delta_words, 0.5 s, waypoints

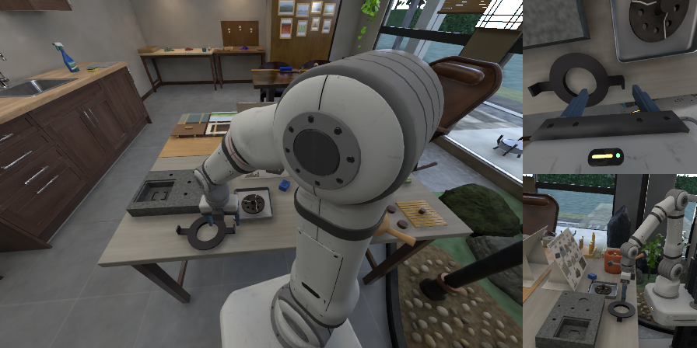R -129 533 329, 0 100 0, 100 0 2, 82. Base. Camera 606, 0 68 73, 100 0 0

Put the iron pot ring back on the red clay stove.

R down 56 B500500500
